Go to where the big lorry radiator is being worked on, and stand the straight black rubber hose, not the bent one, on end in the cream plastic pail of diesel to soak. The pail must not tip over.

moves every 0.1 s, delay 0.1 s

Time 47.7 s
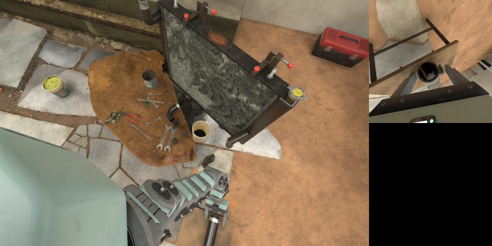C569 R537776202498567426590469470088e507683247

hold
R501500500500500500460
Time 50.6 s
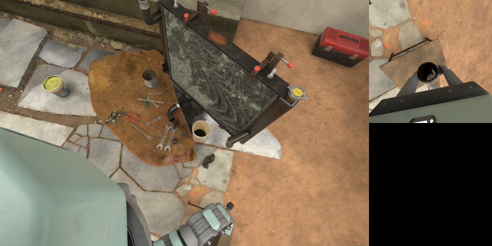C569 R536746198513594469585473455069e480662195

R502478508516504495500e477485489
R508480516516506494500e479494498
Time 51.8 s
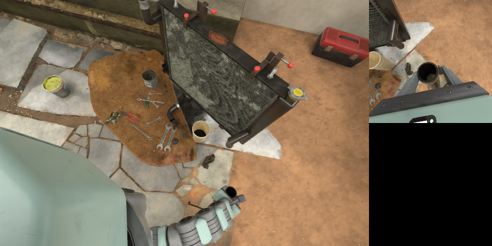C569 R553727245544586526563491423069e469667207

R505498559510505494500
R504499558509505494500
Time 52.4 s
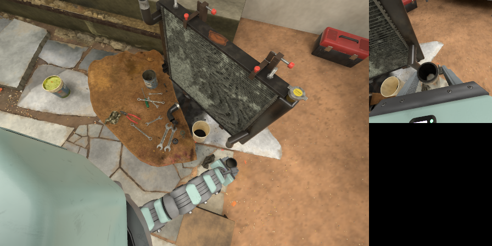C569 R556727277558573536554498416069e465674225

R502499512
hold
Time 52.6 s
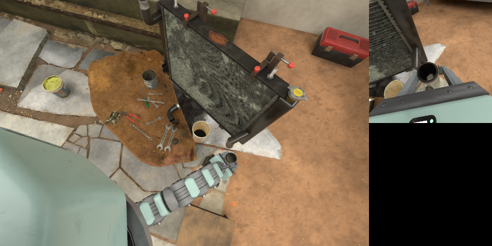C569 R557728283559572537553500415069e464675230

hold
hold
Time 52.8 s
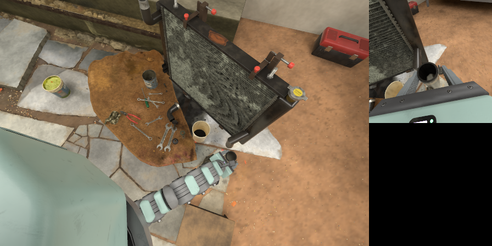C569 R557727284559572537553500415069e464675230

hold
hold
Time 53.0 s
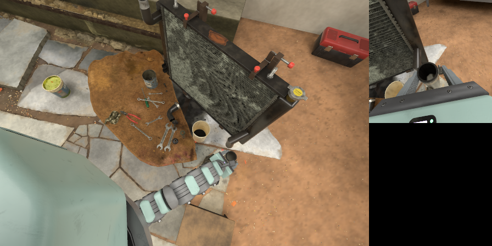C569 R557727284559572537553500415069e464675230

hold
B500500505
B500500517
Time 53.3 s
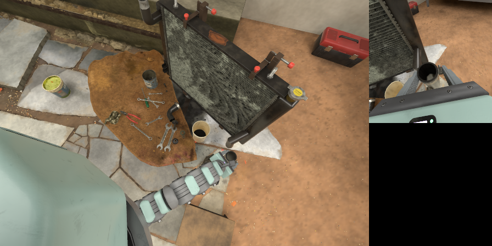C569 R557727284559572537553499415069e464675230

B500500532
B500500546
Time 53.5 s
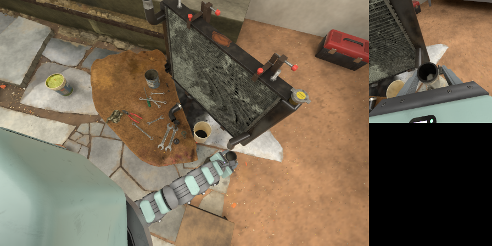C569 R557727284559572537553499415069e464675230

B500500557
R500499501501500500500 B500500565
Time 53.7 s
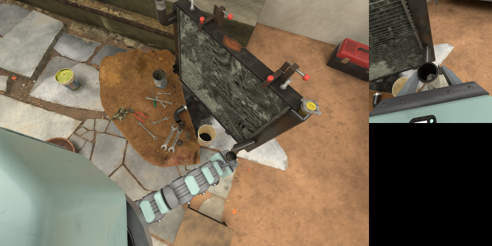C569 R557727284559572537553499415069e464675230

B500500570
R500499500 B500500571
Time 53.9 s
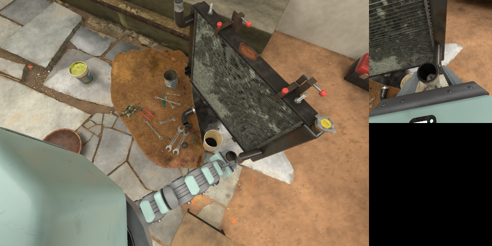C569 R557727284559571537553500415069e464675230

B500500568
B500500561
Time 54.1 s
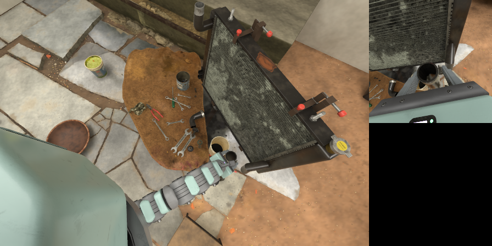C569 R557727284559571537553500415069e464675230

B500500552
B500500540
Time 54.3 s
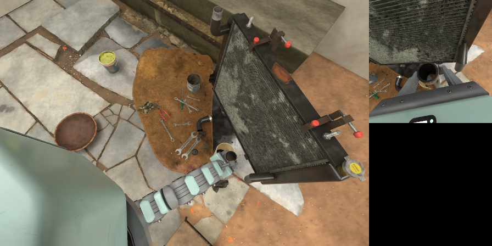C569 R557727284559571537553500415069e464675230

B500500525
B500500510
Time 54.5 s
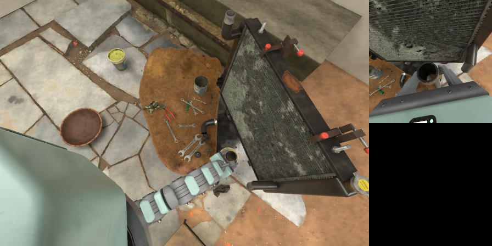C569 R557727284559571537553500415069e464675230

hold
hold
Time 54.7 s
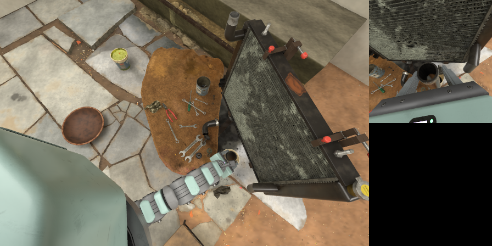C569 R557727284559571537553500415069e464675230

hold
hold
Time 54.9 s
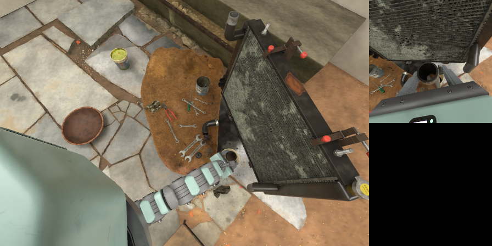C569 R557727284559571537553500415069e464675230

R504500502
R509502505
R517504510
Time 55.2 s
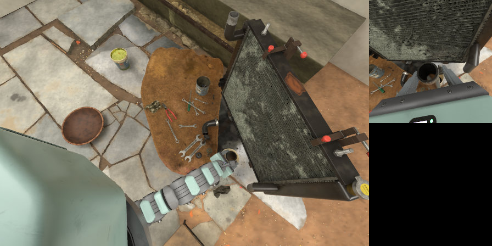C569 R558728284559571537553500415069e466675231

R522507514
R524514515
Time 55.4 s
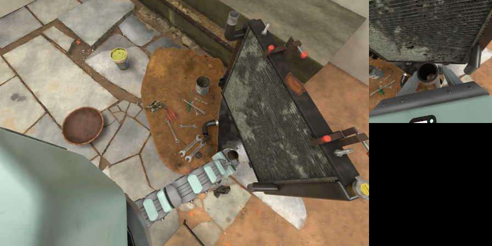C569 R561728286560571538553500415069e468676232

R522521513
R515532509
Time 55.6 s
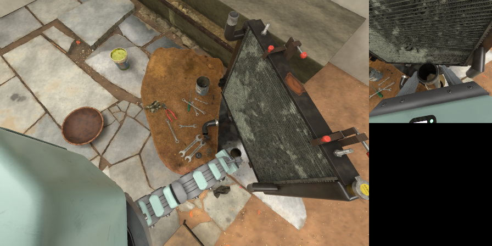C569 R567732290560571538553500415069e476678236

R508540505
R501548501
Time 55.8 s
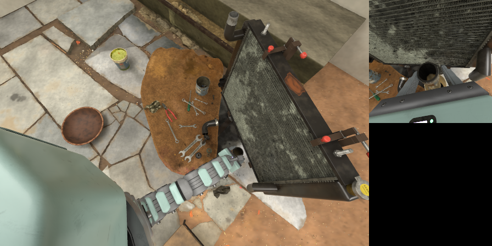C569 R570737292560570538553500415069e477679237

R499551499
R498552499
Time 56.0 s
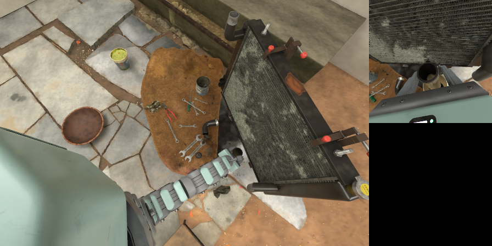C569 R571750292560570538553500415069e481683238

R499550500
R498547500
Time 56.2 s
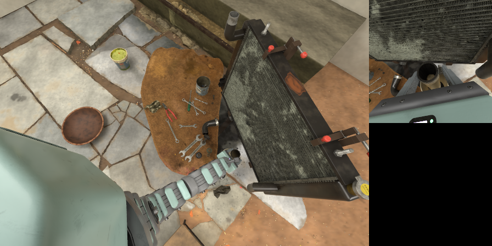C569 R571758292560570538553500415069e483684239

R498542500
R497536499
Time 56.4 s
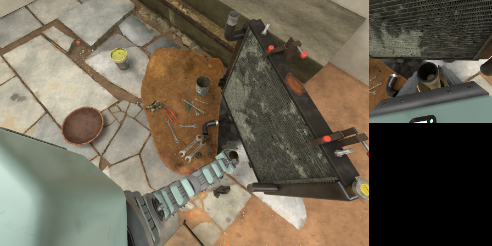C569 R571770292560570538553500415069e489687242

R498528499
R498521499
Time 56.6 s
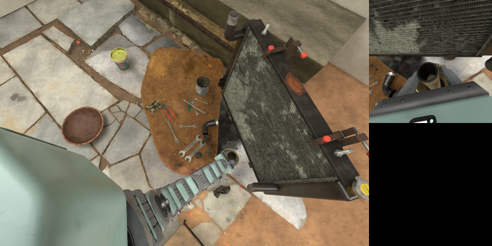C569 R571777292560570538553500415069e493687243

R499514499
R499509499
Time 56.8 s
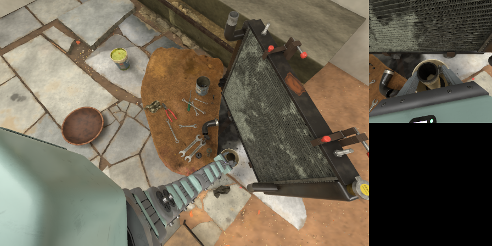C569 R571780292560570538553500415069e495687244

R500504499
hold
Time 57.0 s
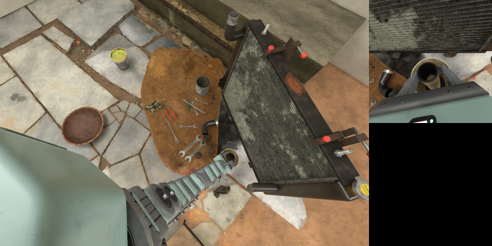C569 R571782292560571538553500415069e497687245

hold
hold
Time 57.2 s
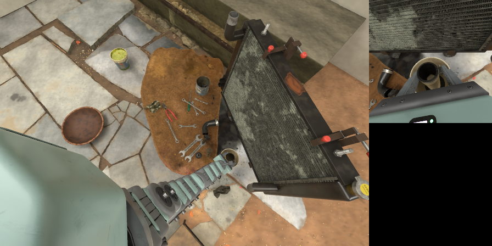C569 R571783292560571537553500415069e497687246

R500500500500500500510
hold
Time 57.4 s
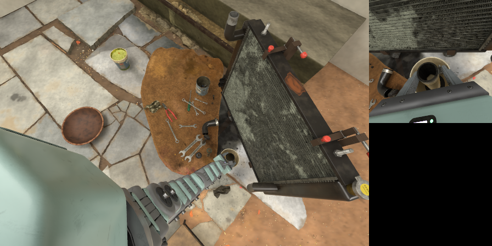C569 R571783292559571537553500415069e497687246

hold
hold
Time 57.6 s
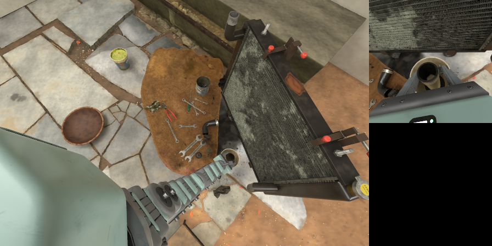C569 R571783292560571537553500415069e497687246

hold
R500501500
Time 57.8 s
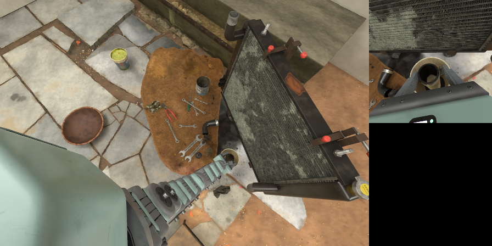C569 R571783292560571537553500415078e497687246

R500500500
R499498500
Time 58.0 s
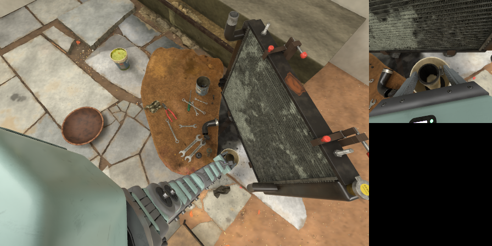C569 R571783292560571537553500415079e497687246

R497495498
R493490496
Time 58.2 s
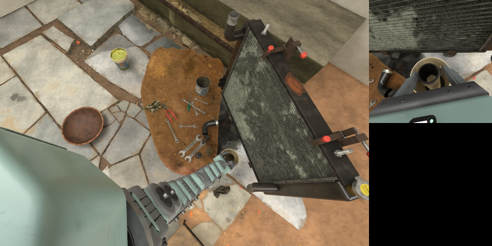C569 R571783292560571537553500415079e497687245

R491485493500500500531
R486480491
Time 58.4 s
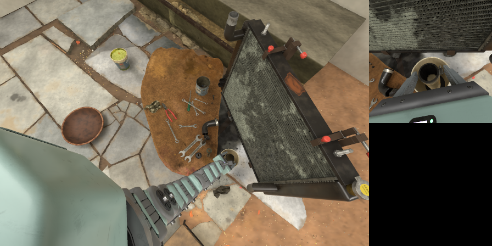C569 R570781291560571537553500415079e493688243

R482474490500500499500
R477470486
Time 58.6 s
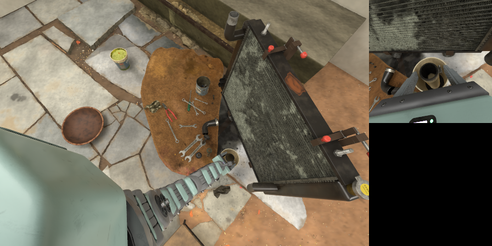C569 R566775289559571537553500415079e482688239

R472470484
R474471484
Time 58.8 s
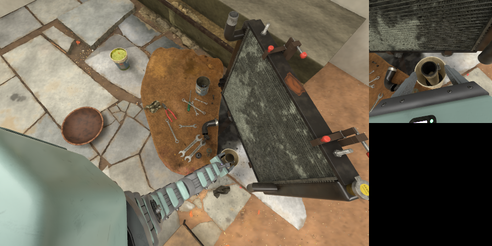C569 R562770287560571537553499415089e478687237

R478474486
R483481490
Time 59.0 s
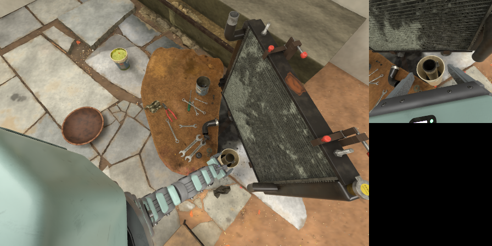C569 R555763282559572537553500415110e466684231

R489489494
R496494498
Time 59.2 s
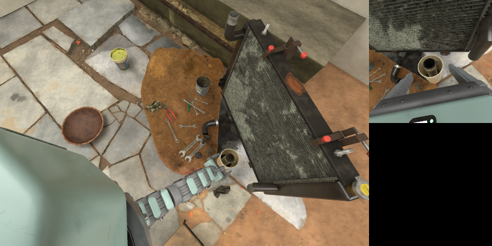C569 R553759281560571537553500415110e464684230

hold
hold
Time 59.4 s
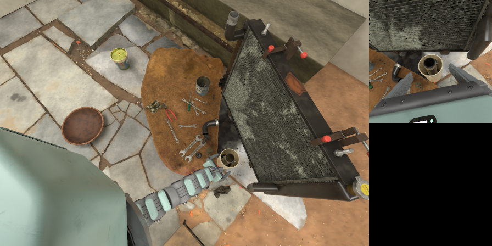C569 R552758280560571537553500415110e462683229

hold
hold
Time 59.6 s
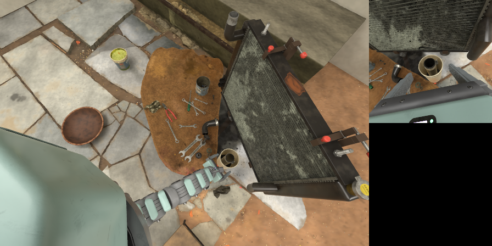C569 R552758280560571537553500415110e462683229

hold
hold
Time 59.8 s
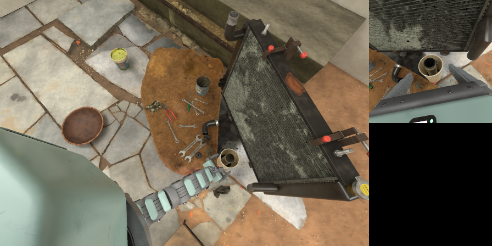C569 R552758280560571537553500415110e462683229

hold
hold
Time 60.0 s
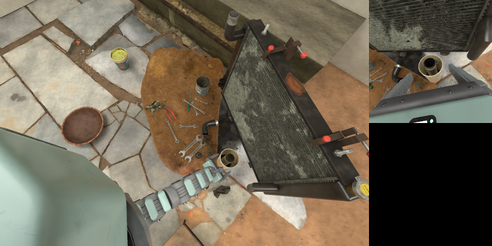C569 R552758280560571537553500415110e462683229

hold
hold
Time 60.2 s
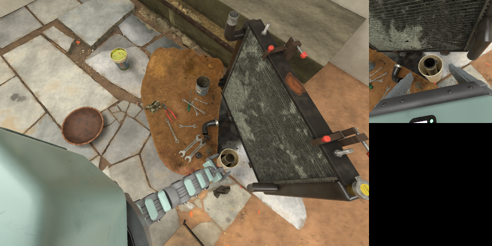C569 R552758280560571537553500415110e462683229

done
